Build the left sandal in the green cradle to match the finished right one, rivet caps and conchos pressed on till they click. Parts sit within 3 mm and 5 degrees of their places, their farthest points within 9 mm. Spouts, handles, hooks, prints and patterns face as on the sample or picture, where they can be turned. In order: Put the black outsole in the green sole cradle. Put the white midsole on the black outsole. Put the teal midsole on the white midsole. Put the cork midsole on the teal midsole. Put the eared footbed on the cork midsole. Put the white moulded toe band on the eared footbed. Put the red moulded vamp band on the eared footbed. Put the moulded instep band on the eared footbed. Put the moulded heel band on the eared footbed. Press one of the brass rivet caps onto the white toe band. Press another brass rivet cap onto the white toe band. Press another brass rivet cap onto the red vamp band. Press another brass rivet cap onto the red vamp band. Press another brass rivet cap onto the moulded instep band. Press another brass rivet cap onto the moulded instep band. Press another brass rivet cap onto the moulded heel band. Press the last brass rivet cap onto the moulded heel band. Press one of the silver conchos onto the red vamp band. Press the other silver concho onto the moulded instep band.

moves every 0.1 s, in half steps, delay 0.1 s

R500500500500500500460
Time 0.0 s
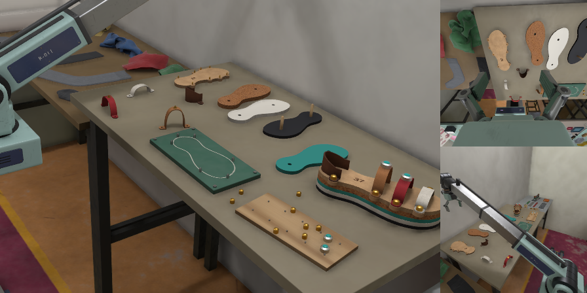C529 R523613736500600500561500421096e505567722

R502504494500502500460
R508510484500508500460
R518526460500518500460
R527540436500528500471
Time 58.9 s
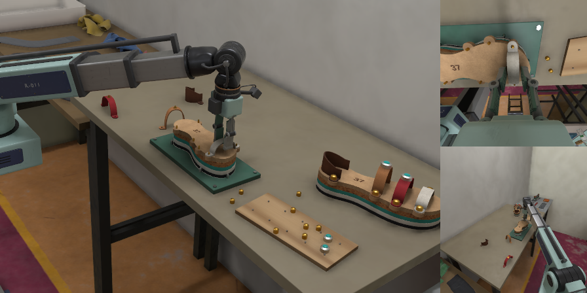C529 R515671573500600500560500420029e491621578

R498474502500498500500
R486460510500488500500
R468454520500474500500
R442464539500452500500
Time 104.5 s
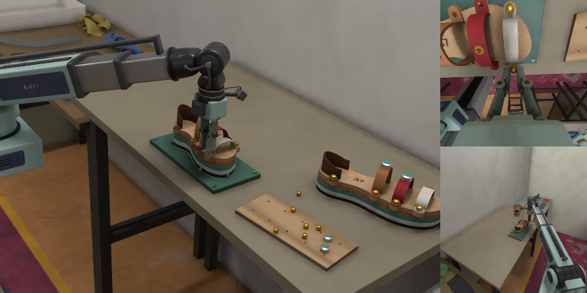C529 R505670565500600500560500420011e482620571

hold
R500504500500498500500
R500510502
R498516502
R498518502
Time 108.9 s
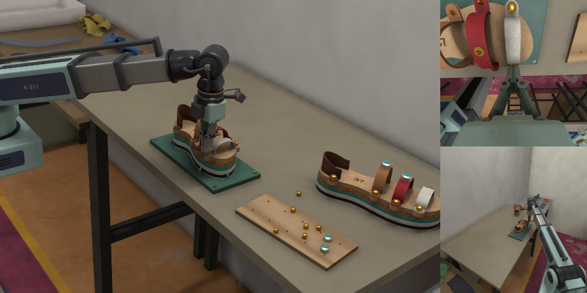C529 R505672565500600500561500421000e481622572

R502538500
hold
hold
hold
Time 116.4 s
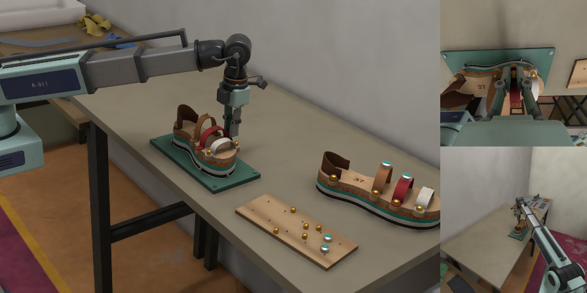C529 R521672590500600501561500421011e496621592

R500514500
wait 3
R500500498
hold
R500500498500500500510
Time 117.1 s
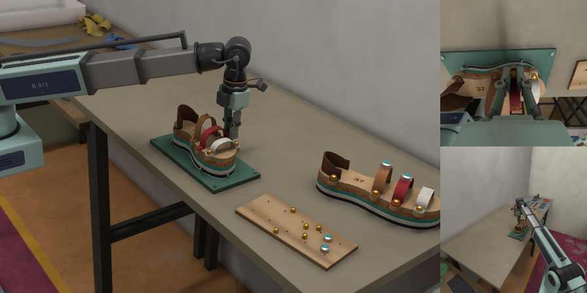C529 R521674590500600500561500420011e496623592

R498500500500500500509
hold
hold
hold
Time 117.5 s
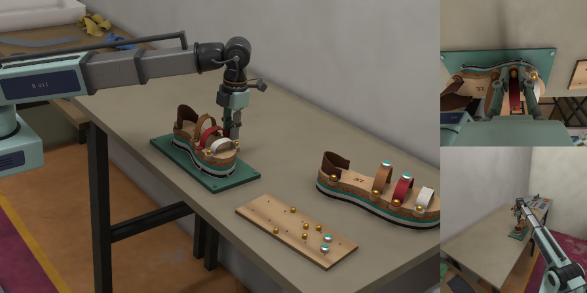C529 R520674590500600500561500420021e496623592

R500492500
R500486500
R500480500
R500482500
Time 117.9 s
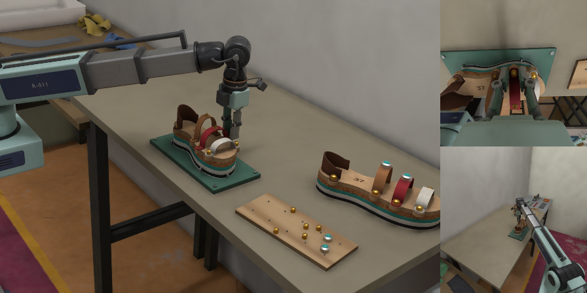C529 R520673590500600500561500420021e496622592

R502488500
hold
hold
R500498500500500500479
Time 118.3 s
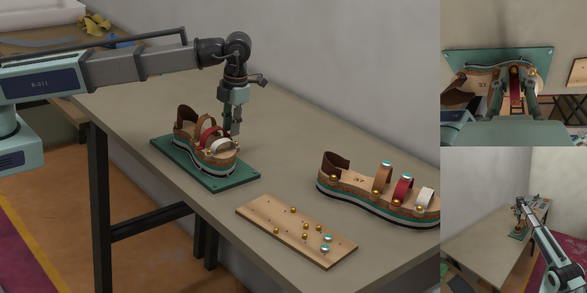C529 R521670590500600500561500420021e496620592

hold
hold
hold
hold
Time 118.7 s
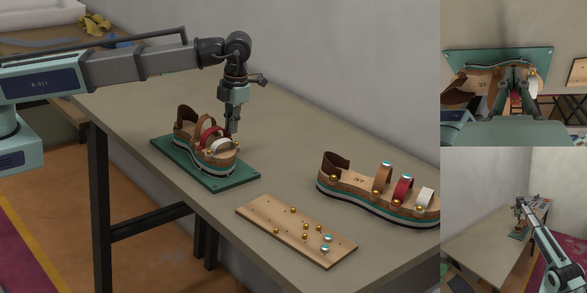C529 R520670590500600500561500420000e496620592

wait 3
R500506500
R500512500
R500518500
R500522500
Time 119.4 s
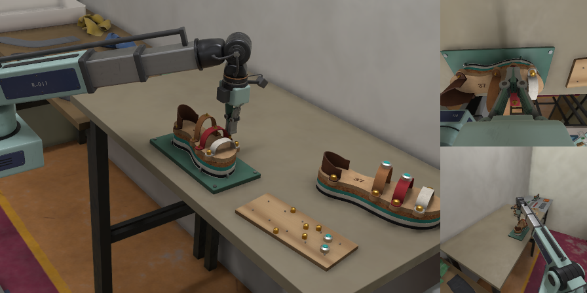C529 R520671590500600500561500420000e496620592

R500524500
R500530500
R500534500
R500538498
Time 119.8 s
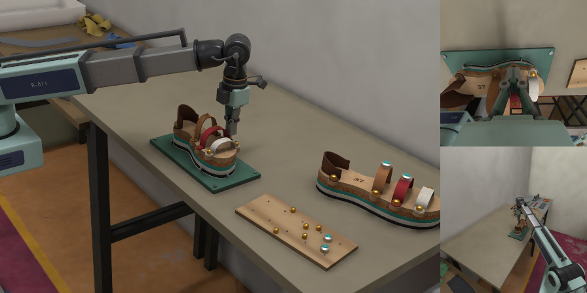C529 R521672590501600500561500420000e496621592

R500540498
hold
hold
R500524498
R500510498
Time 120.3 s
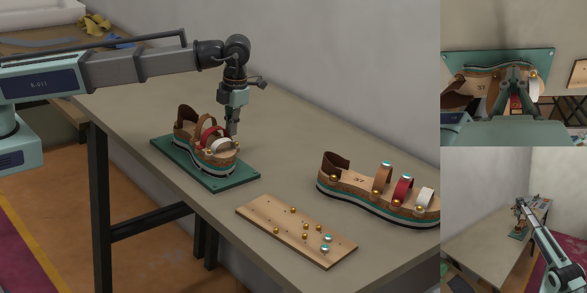C529 R521672590501600500561500420000e496622592

R500488498
R502466494
R514454474500506500500
R531456447500512500500
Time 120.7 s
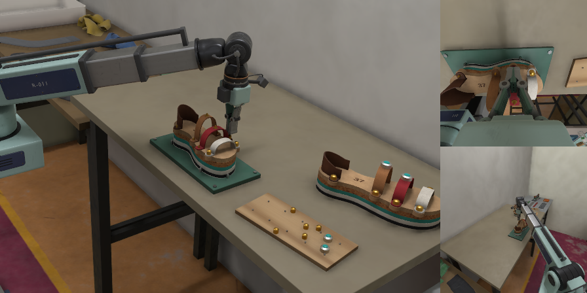C529 R521669590500600500560500420000e496620592

R551478419500520500500
R564500401500526500524
R568516391500528500500
R568524389500528500500
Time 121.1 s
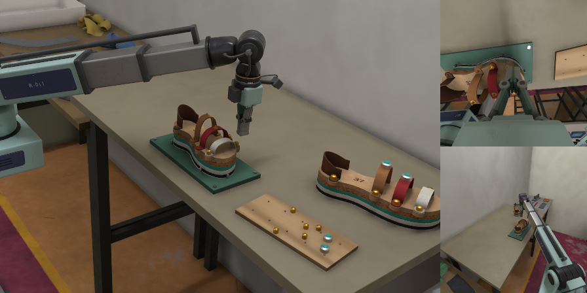C529 R529666576500600501551500414004e503615582

R568528389498528500500
R568532389498528500500
R568534389498528500500
R568536391500528500500
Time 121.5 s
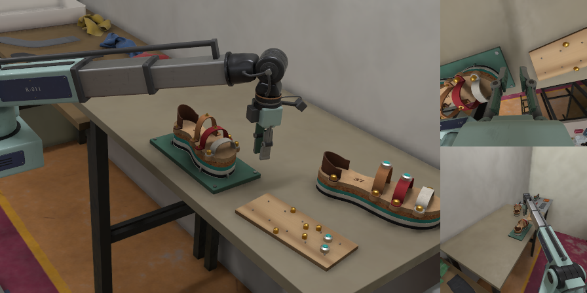C529 R539670560500600500537500407024e516619565

R568538391500526500500
R564542395500526500500
R558544405500522500500
R547544421498520500500
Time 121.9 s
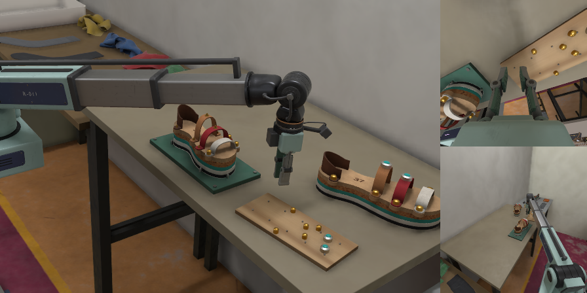C529 R552677539500600500520501402024e528624548

R533538447498514500500
R517532470
R508520488
R502510496
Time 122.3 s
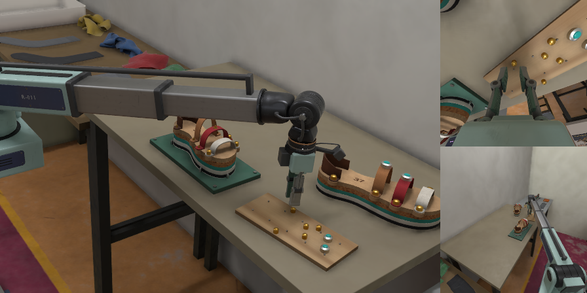C529 R558684530499600500513500401024e535630538

hold
hold
R498508502
R498516502
R498526502502500498500
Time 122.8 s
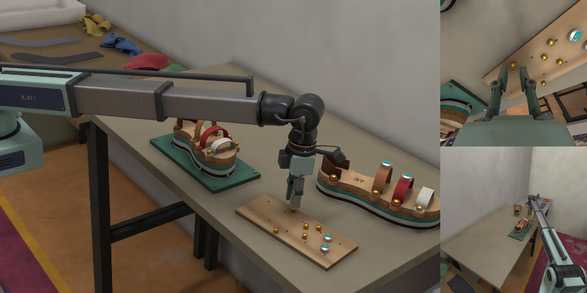C529 R558685529500600500513500401024e535631538

R500528500
R500526500
R500520500
hold
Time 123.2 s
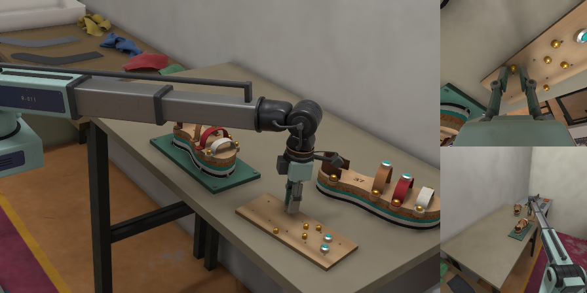C529 R558688530500600500513500401024e534635538

hold
hold
R500500500500500500476
hold
hold
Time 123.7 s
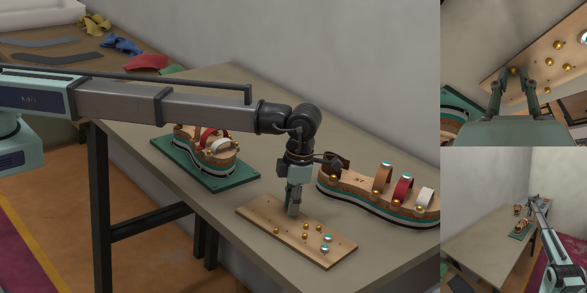C529 R558690530501600501513501401024e534636538

hold
hold
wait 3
R498488500
R494474504
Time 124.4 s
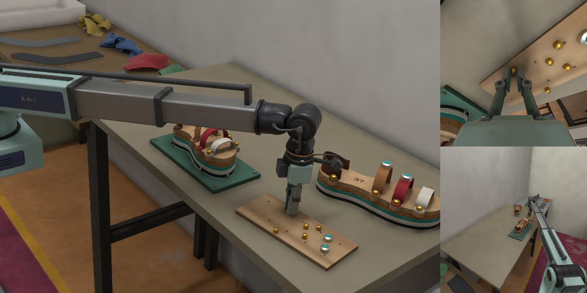C529 R558690530501600501513501401011e534636538

R478454516500496500500
R459440531500490500500
R437434547498484500500
R421434559498480500500
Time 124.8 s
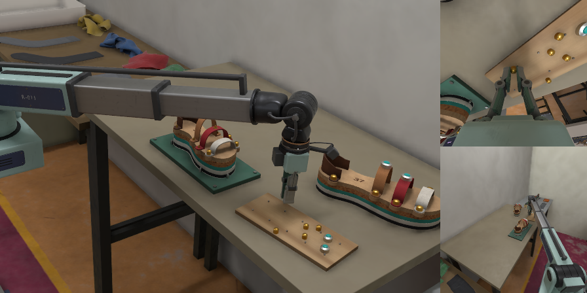C529 R554682533501600501516500401011e531631540

R411442566500478502500
R407448570500476502500
R405454572500476502500
R403456572500474500500
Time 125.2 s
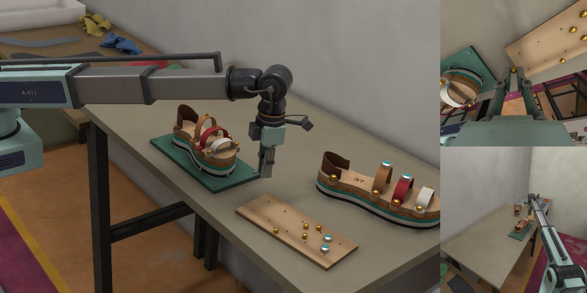C529 R539672544500600500529500404011e517622550

R401460572500474500500
R401462572502474500500
R401468574502474502500
R401474576500476502500
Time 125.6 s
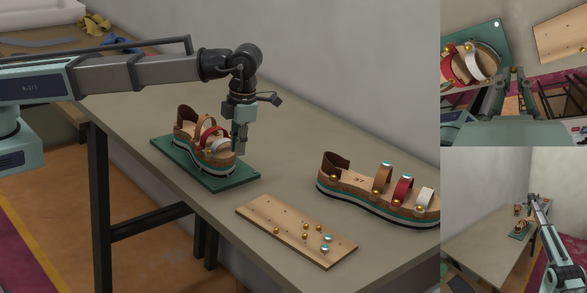C529 R524666555501600500541500409011e500616562

R399486574500476502500
R401498572500476500500
R417520561500478500500
R439540545500484500500
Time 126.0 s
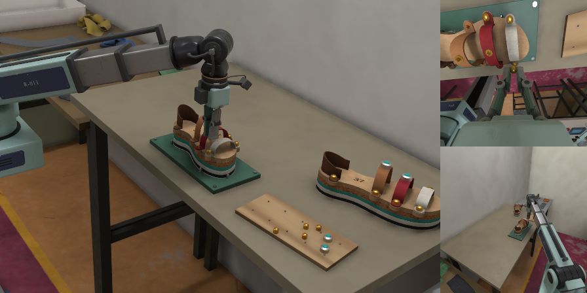C529 R507663567500600500554500416011e483614573

R466546527
R484538512
R496522502
R500510500
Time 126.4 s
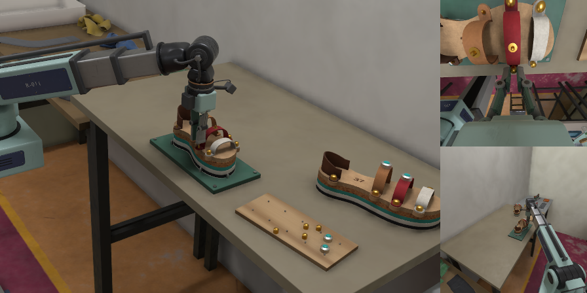C529 R498670574500600500560500420011e475620579

hold
R500500500
R500500500500498500500
hold
hold
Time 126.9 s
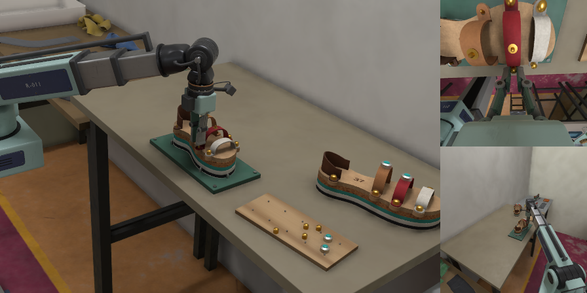C529 R498671574500600500560500420011e475621579

R500504500
R500508500502500502500
R500512498
R500514498
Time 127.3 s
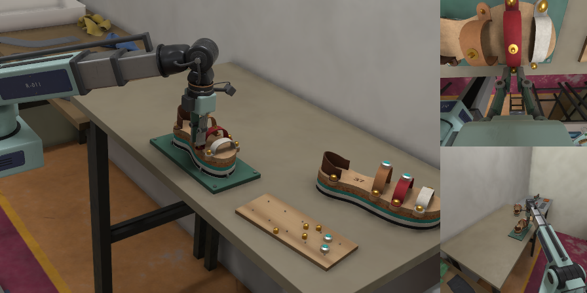C529 R498671574500600500561500420011e475621579

R498516498
R498514500
hold
hold
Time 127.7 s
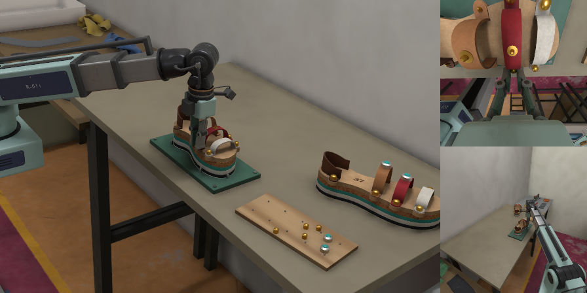C529 R498674573499600501560501420011e475623578

R500502500
R500500500
hold
R500500500498500500510
R500500500498500500509
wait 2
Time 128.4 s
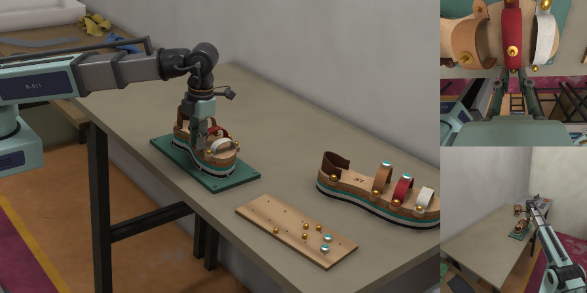C529 R498674573499600500561500420021e475623579

R500498500
R500492500
R500486500
R500482500
R500482500
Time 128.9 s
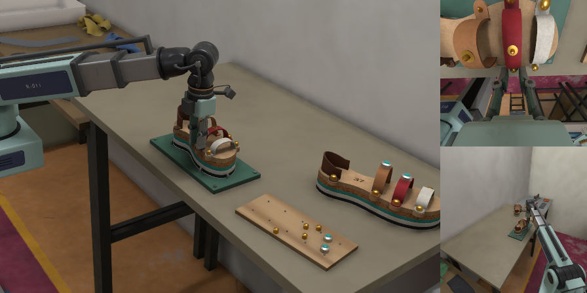C529 R498673573499600500561500420021e475622579

R500488500
hold
R500498500
R500498500500500500479
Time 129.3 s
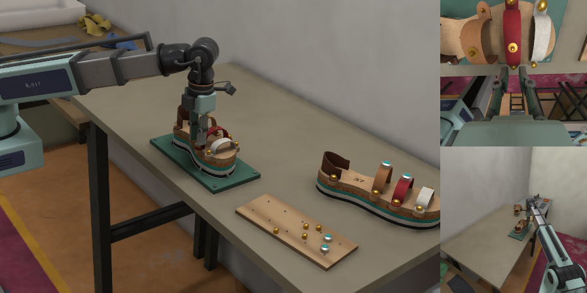C529 R498670573499600500561500420021e475620579

hold
R500500500
hold
hold
hold
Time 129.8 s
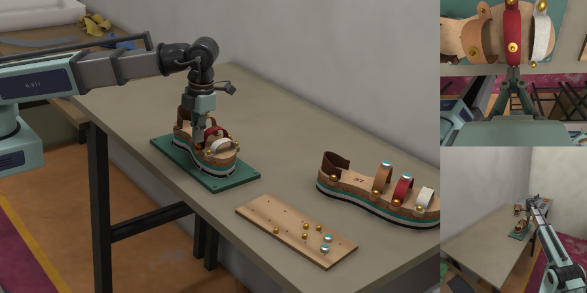C529 R498670573499600500561500420000e475620579

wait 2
R500506500
R500512500
R500518500
R500520500
R500522500
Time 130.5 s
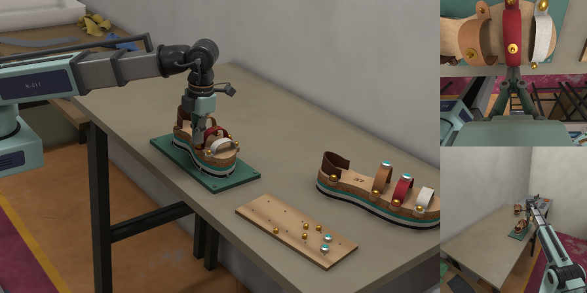C529 R498672573499600500561500420000e475622579

R502528500
R502534500
R502538500
hold
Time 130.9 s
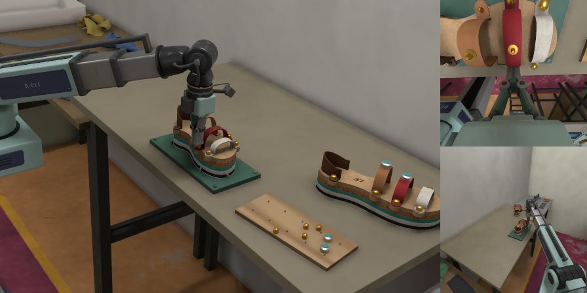C529 R498672573500600500560500420000e475622578

hold
hold
R502524502
R502510502
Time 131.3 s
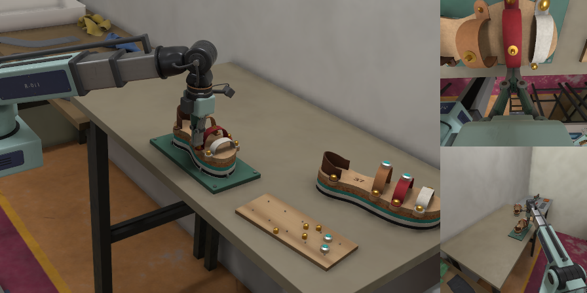C529 R498672573501600500560500420000e475623578

R502488500
R504468496
R522458474
R541462447502500500524
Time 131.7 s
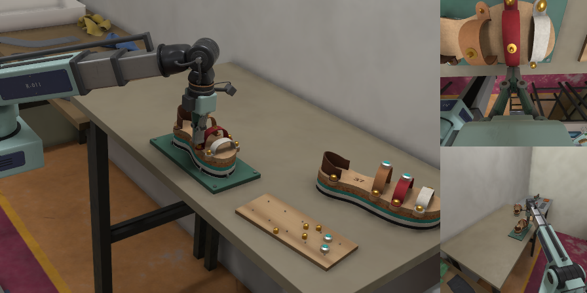C529 R499669573499600500561500420000e475621578

R563482421
R572500407
R576510399
R578516399
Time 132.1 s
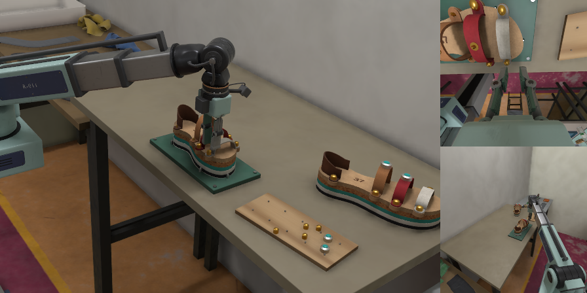C529 R507666562499600501561501420023e484616568

R578522399
R578524399
R576526399
R576528399498500498500
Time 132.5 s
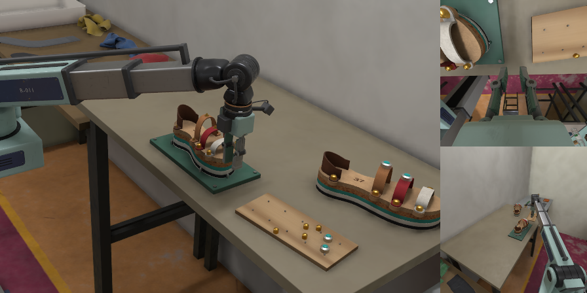C529 R520669545499600501561501420024e498619552

R576530401
R576530401
R576534403
R574536405
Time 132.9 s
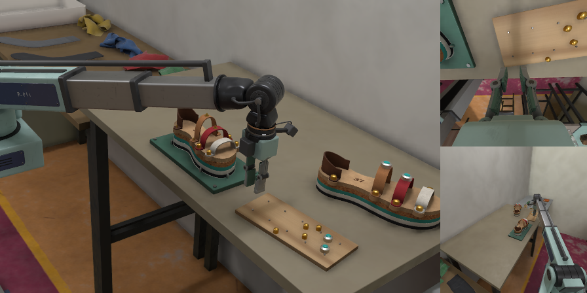C529 R535675525500600501561501420024e511622537

R565538415
R555538431
R535534453
R522528474
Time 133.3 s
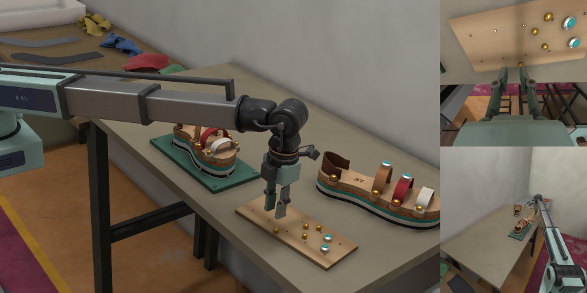C529 R546681511500600501561501420024e523628523

R508520490
hold
R500502500
hold
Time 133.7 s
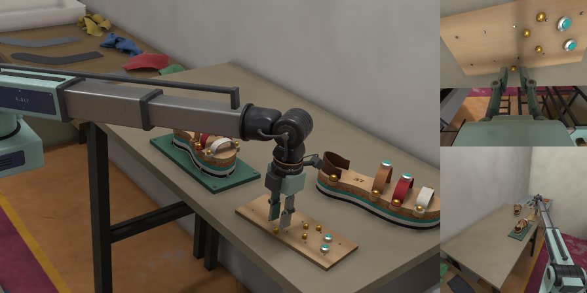C529 R548684509500600500561500420024e526631520

hold
R500508500500502500500
R500516500
R500526500
R500528500
R500524500
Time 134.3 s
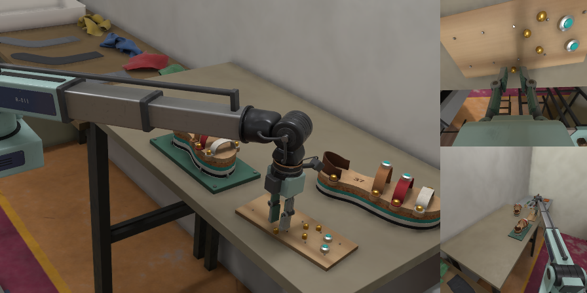C529 R548686509500600500560500420024e526633520

R500518500
R500510500
hold
R500502500
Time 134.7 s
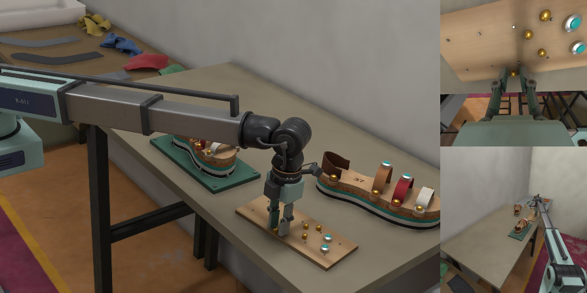C529 R548690509500600500560500420024e525636520

R500500500500500500476
hold
R500500500
hold
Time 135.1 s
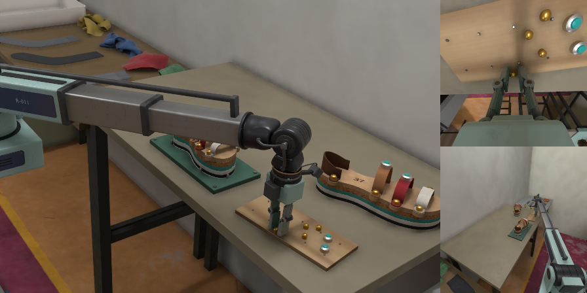C529 R548690509500600500560500420018e525636520

hold
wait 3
R498488504
R494474512
R485454538
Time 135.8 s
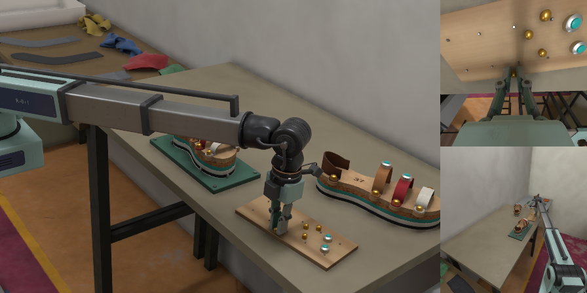C529 R548689509500600500560500420011e525636520

R473444568
R464440595
R456440611
R452446617
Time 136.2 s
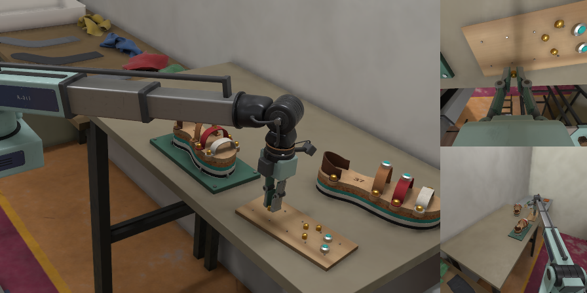C529 R543680521500600500560500420011e521628529

R452448621
R452452621
R452452621
R450456623
